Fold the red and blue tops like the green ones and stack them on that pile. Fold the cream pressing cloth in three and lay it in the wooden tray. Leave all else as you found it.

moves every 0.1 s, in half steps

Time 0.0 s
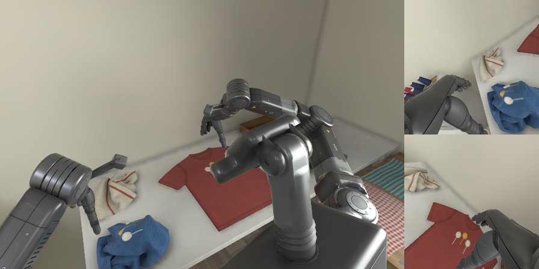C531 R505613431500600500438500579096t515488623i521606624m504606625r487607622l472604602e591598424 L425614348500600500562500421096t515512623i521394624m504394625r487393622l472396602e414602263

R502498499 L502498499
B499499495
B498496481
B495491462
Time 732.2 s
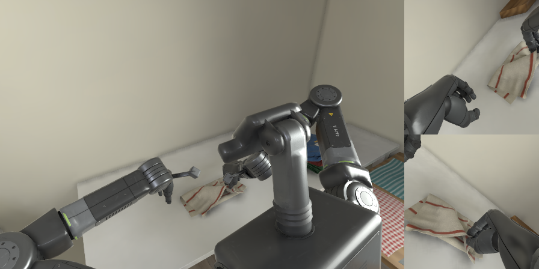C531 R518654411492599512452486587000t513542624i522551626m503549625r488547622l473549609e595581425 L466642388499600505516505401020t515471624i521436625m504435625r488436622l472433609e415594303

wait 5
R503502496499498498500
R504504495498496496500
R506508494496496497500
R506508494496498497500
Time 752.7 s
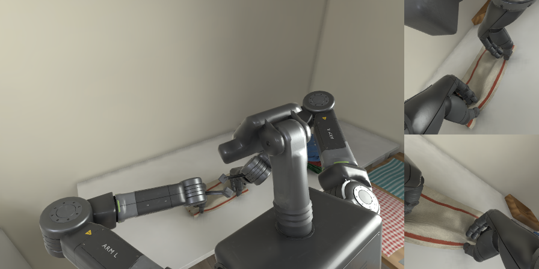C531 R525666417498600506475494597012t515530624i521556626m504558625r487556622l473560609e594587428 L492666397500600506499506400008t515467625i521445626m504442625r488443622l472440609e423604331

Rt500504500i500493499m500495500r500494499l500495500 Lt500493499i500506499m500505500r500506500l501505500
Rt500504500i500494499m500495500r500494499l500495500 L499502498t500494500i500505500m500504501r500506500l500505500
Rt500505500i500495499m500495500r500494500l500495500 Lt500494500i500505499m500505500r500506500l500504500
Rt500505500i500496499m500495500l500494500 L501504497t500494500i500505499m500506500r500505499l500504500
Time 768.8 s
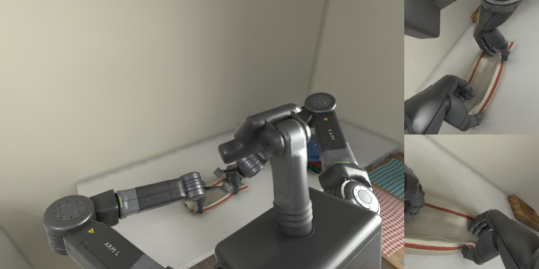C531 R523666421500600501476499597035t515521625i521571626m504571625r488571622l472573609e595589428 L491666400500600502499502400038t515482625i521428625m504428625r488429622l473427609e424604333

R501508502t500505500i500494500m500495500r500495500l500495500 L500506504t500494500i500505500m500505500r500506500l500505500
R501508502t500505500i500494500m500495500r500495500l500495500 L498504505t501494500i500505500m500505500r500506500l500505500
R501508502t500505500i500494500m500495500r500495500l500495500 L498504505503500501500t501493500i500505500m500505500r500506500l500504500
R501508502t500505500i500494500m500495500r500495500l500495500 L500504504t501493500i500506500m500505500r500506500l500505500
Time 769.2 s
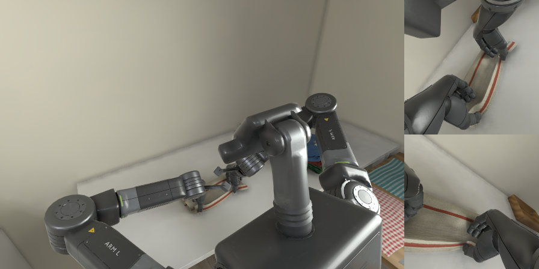C531 R523666423500600501475499597022t515527625i521564626m504564625r488564622l472566609e596589428 L491666402500600503498503400027t515477625i521435626m504435625r488437622l472434609e425604333

R501508502499500498500t500506500i500494500m500495500r500495500l500495500 L500506504t500493500i500506500m500505500r500506500l500504500
R502508504t500506500i500494500m500495500r500495500l500495500 L501506506t500492500i500506500m500505500r500506500l500504500
R502508504t500507500i500494500m500495500r500495500l500495500 L499504507t500492499i500506500m500505500r500506500l500504500
R500508504497500499500t500507499i500493499m500495500r500495500l500495500 L499504507t501491499i500506500m500505500r500506499l500504500
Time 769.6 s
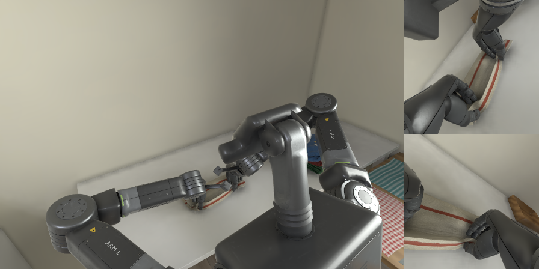C531 R522666424500600501475499597011t515532625i521558626m504558625r488558622l472560609e596589428 L491666403500600503498503400015t514472625i521442626m504441625r488445622l472440609e425605334

R502508504t500508499i500493499m500495500r500494500l500495500 L499504507t501491499i500506500m500505500r500506499l500504500
R502506504t500508499i500493499m500495500r500494500l501495500 L500504504i500506500m500505500r500506500l500504500
R502506504m500495500r500494500l501494500 L500504504t500494500i500506499m500505500l500505500
R500506504t500507499i500495499m500495500r500494500l500494500 L500504504t500494500i500506499m500506500r500503500l500505500
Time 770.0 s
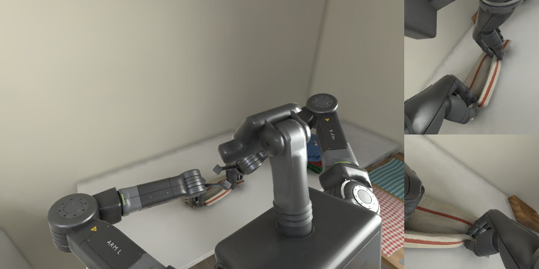C531 R522666425500600501475499597000t515537625i521552626m504552626r488551622l472553609e597590428 L491666404500600504498504400003t515466625i521448626m504447626r488451622l472445609e425605335

R500508504t500502499i500495499m500494500 L500506504t500493499m500506499l501505500
Rt501511497m500498499 L499506503t500491499l501505500
Rt502526490i499489495m501495496 Lt501488496i500505498
Rt504539482i498483492m501492495 Lt502474490i499513495m501506497
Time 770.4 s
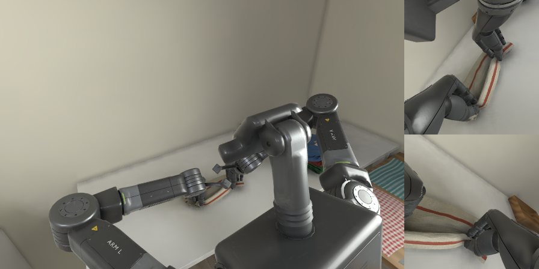C531 R522666426500600500475500597000t515536625i521550625m504550625r488547622l472549609e597590428 L491666405500600503498503400000t515465626i521450625m504451626r488453622l473451609e426605335

R502506499t505541479i498481490m501490494 L498506501t504461481i497520490m501510494
Lt505458479i496521490m501511494
L499504498i495520490
Li496521489
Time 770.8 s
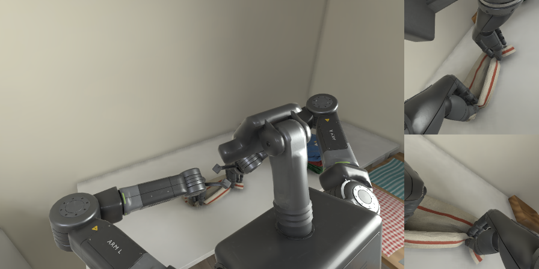C531 R522666426500600500475500597000t515539625i521551626m504550625r488547622l472549609e597590428 L491666405500600503498503400000t515463625i522450625m502451625r488453622l473452609e426605335

Lt505459479i496522489
Lm503511494
L499506498
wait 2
R504502498 L499500498
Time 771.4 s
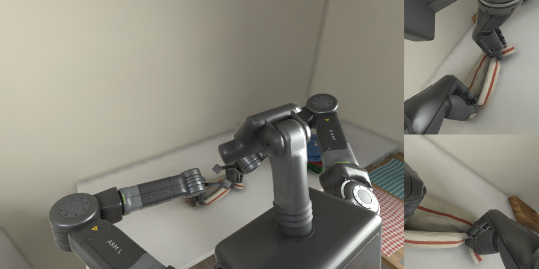C531 R522666426500600501475499597000t515539625i521551626m504550625r488547622l472549609e597590428 L491666405500600504498504400000t515463625i522450626m504451626r488453622l473452609e426605335

R504498498502500499500 L499496498499500498500m501512494
R502492499 L499490498
R502486499503500501500 L499484498497498499500
R500482500503500501500i498479490 L499480498
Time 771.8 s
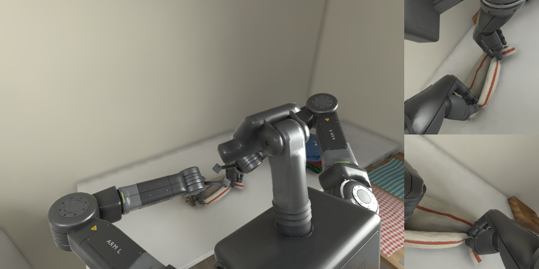C531 R522665426500600501475499597000t515540625i521551626m504550625r488547622l472549609e597589428 L491665405501600503498503400000t516462625i523450626m507450626r488453622l473452609e426604335

R500480500t505537480 L498478501
R498478501 L499478503
R496478502 L497478504
R497480504 L497480504
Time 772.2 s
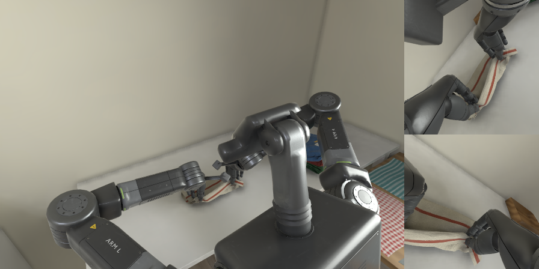C531 R522661427500600502475498597000t515541625i522551626m504550625r488547622l472549609e598588427 L491661406501600502499502400000t516462625i523450626m508450626r488453622l473452609e426602334

R497482504 L496484505
R497484504 L496486505
R496486502 L496488502
hold
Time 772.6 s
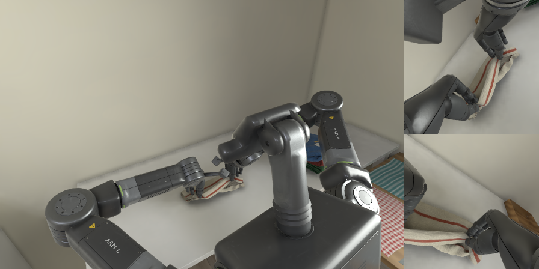C531 R521658428500600502475498597000t515541625i522551626m504550625r488547622l472549609e599587427 L490658407501600502499502400000t516462625i523450626m508450626r488453622l473452609e426601334

L499496498
hold
hold
R499500498503500501500 L500494500503500501500
R501500497 L501490502504500500500
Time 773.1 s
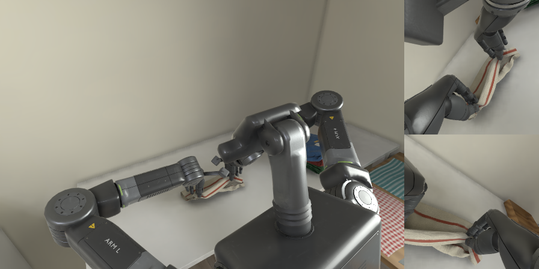C531 R521658428500600503475497597000t515541625i522551626m504550625r488547622l472549609e599586427 L490657407500600503499503400000t516462625i523450626m508450626r488453622l473452609e426600334

R502500495503500501500 L499486503507500501500
R502498495503500501500 L499486503507502501500e500492496
R502498495505500502500 L499484503509502500500
R500500496505500502500 L498482505509500500500
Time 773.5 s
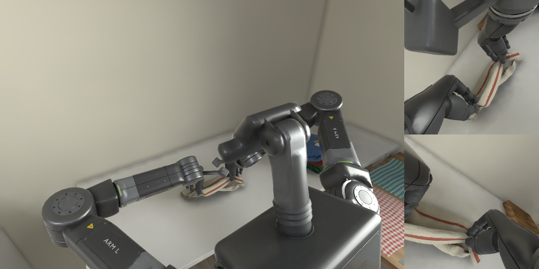C531 R521658427499600505475494597000t515541625i522551626m504550625r488547622l472549609e599586427 L490655409500600508498508400000t516462625i523450626m508450626r488453622l473452609e426599333

R502502495505502502500 L498482505511500499500
R503500496505500502500 L498482505509500500500
R502500495505500502500 L498482505509500500500
Re495492498 L499484503509500500500
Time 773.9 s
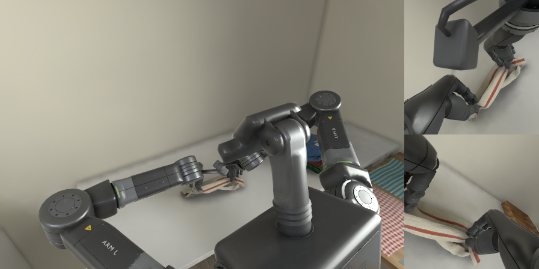C531 R521659427498600509476491597000t515541625i522551626m504550625r488547622l472549609e598587427 L489652410501599514499514401000t516462625i523450626m508450626r488453622l473452609e425599332

R500500496504500500500 L499486503507500501500
R501498497 L498488501507500501500
R501498497503500501500
L500496500
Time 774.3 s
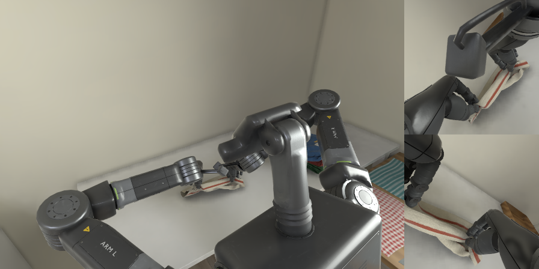C531 R521659427497599510476489596000t515541625i522551626m504550625r488547622l472549609e597585427 L489650411500598518499518402000t516463625i523450626m508450626r488453622l473452609e425599331

R501498497
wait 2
R502498495
R502500492499498498500
R502500487497496499500
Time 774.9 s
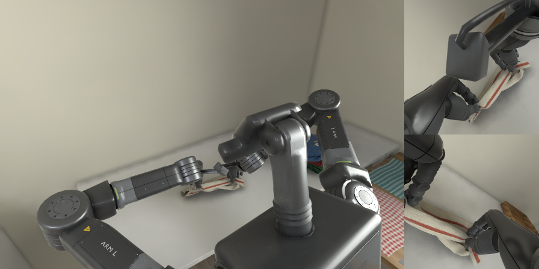C531 R522659426497599510476489596000t515541625i522551626m504550625r488547622l472549609e597586427 L489650411500598518499518402000t516463625i523450626m508450626r488453622l473452609e425599331

R502500487497494499500
R503500485497494499500
R503500485497496499500
R502500487497496499500
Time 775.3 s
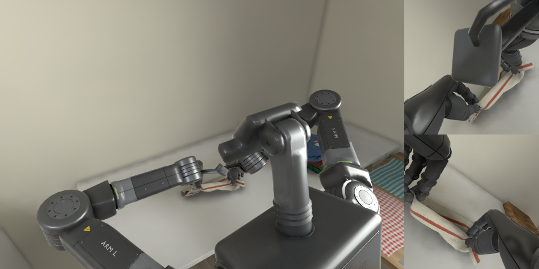C531 R522660424498600508472492596000t515541625i522551626m504550625r488547622l472549609e598586427 L489650411500598518498518402000t516463625i523450626m508450626r488453622l473452609e425599331

R501500490497496499500
R501500493
hold
R501498497
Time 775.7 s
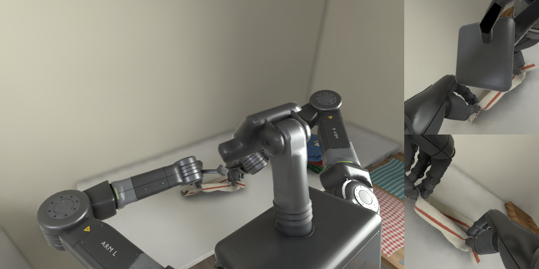C531 R522660422498600507470493595000t515541625i522551626m504550625r488547622l472549609e598586427 L489650411500598518498518402000t516463625i523450626m508450626r488453622l473452609e425599331

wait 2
R500500500t504532483i498483492m500493496r500503500l500502500
R499502498499500503500t502513493i499498497m500505499r499510501l498509501
Rt501489499i500514500m500518501r499519501l499521501
R499498498500500500500t501479500i501518500m500522501r500520500l500522500
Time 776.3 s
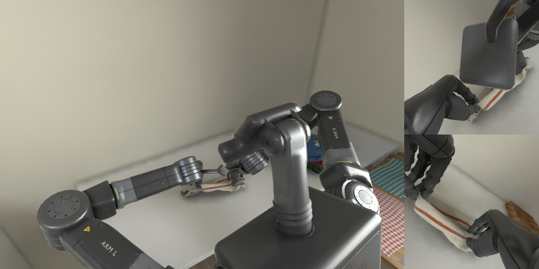C531 R522660422497600506470493595000t514542623i521555625m504557625r487556623l470558610e598587427 L489650411500598518499518402000t516463625i523450626m508450626r488453622l473452609e425599331

Rt501475501i500519499m500518500r501513499
Rt500485501i500512500m500509500r501508499l501508499
Rt500495500i500505500m500502500r500506499l501504499
hold
